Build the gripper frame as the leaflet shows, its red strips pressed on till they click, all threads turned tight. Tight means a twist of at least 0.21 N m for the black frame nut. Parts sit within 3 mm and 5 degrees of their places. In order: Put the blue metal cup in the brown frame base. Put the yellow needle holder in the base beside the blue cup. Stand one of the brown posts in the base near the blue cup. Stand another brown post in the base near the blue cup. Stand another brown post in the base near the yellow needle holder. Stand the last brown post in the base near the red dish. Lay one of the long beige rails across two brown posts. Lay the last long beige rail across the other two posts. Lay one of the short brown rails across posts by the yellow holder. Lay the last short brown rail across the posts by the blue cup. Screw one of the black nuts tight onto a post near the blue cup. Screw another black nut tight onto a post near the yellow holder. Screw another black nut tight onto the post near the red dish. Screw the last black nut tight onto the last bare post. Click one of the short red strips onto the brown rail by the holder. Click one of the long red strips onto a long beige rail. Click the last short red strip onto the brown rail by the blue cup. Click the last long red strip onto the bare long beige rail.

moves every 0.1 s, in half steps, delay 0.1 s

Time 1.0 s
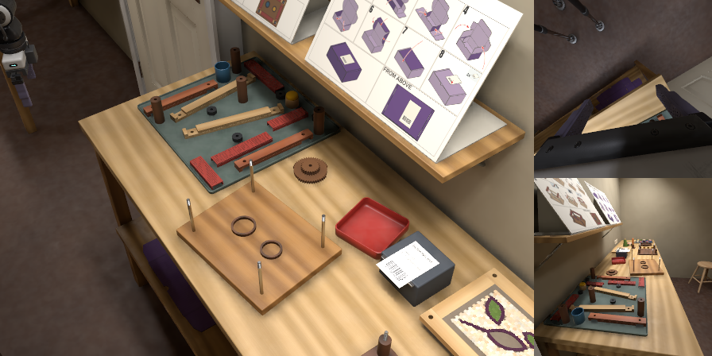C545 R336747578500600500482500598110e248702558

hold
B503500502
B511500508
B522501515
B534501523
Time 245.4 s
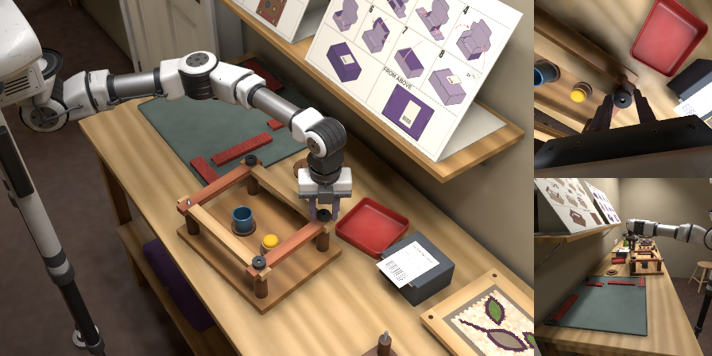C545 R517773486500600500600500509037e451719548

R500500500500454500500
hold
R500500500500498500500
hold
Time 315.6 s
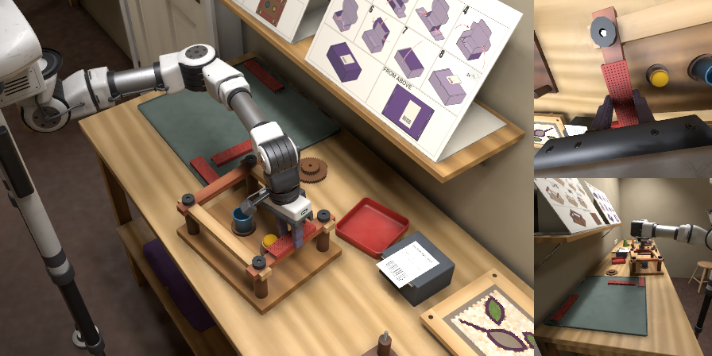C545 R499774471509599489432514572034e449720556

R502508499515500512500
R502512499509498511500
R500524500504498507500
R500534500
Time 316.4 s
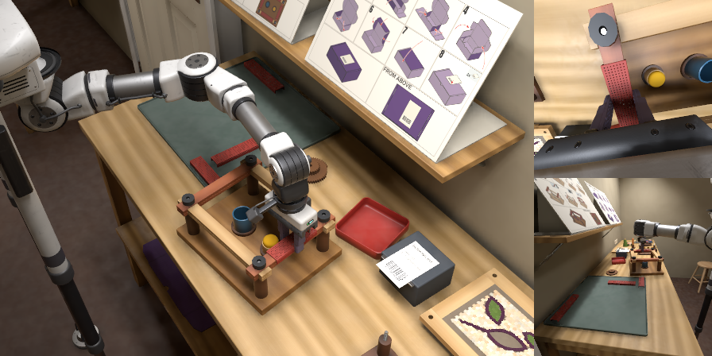C545 R499777470501600499432501574034e451720548

hold
R499520503
R501500502
R500496500
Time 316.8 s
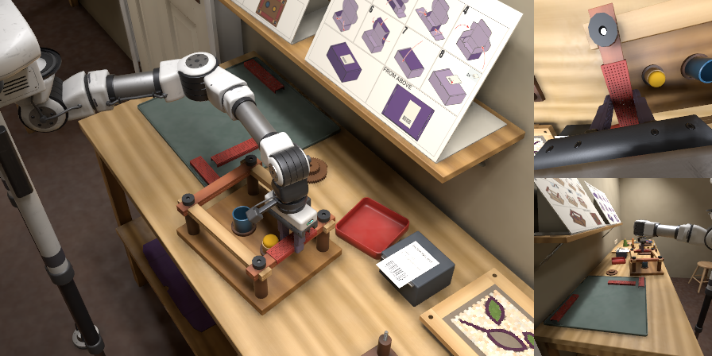C545 R499777470501600499432501574034e451720548

hold
hold
R500496500501498502517
hold
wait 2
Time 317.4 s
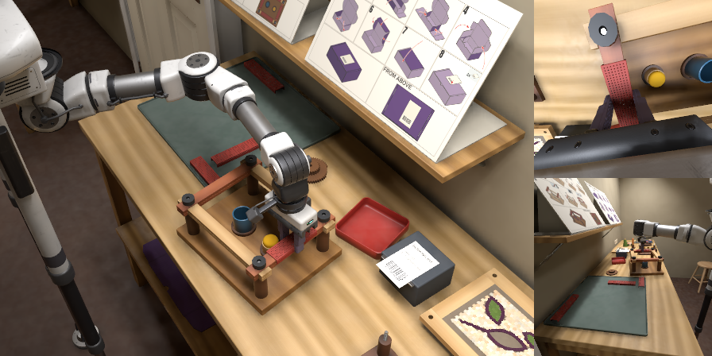C545 R499777470501600499432501574034e451720548

R498498501
hold
R499494503
R499484506
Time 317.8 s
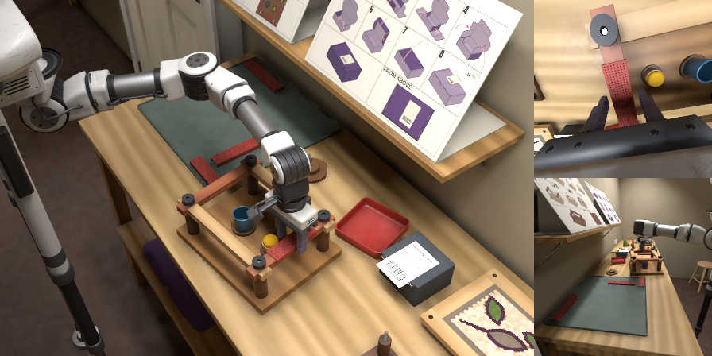C545 R499776470500600499432500573051e451719548

R496474519
R490470544500502500500
R485470571500504500500
R483468591500504500500
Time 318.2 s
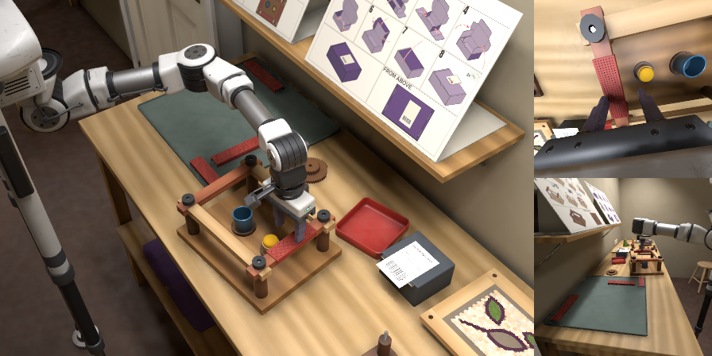C545 R498770477500600499432501574051e450717552

R484470602500504500500
R485476608500504500500
R488486609501504502500e464502586
R489496611501504502500
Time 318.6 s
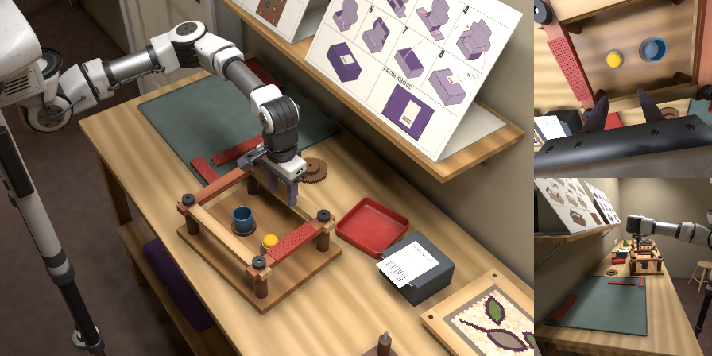C545 R495765498501600499435501576051e444713571

R489506611501504502500
R488514609500506500500
R484526607
R480534604503504501500
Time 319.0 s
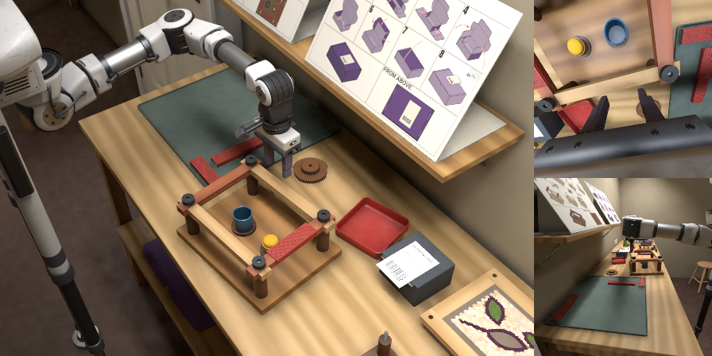C545 R492766521501600499437501578051e435715589

R476540602503504501500
R471542598500504500500
R468546596500504500500
R461546593501504502500
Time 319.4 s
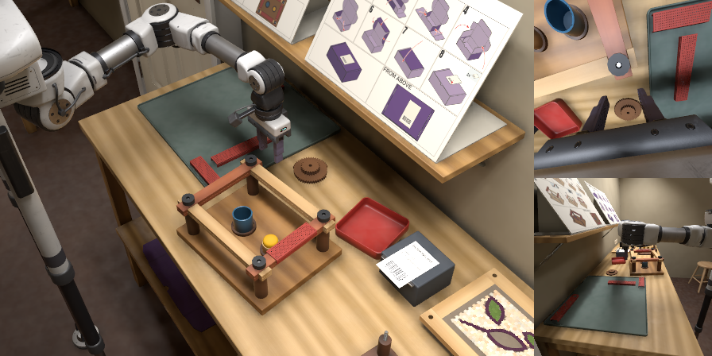C545 R487775543501600500440501580051e422719604

R456546589500504500500
R452546589500504500500
R448544587
R446542583501502502500
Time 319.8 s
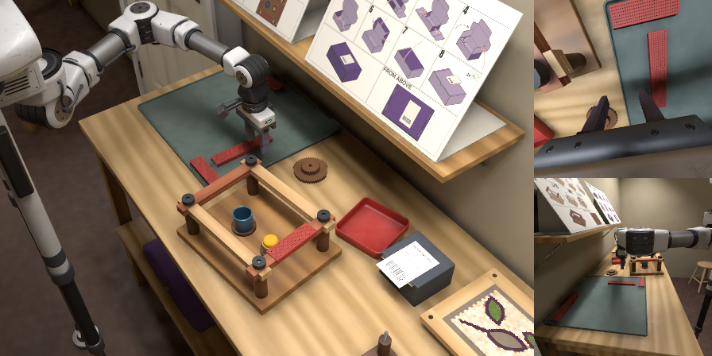C545 R478785562501600500442500581051e407724615

R448538572500502500500
R458530557500502500500
R471526537
R487528517e486520504
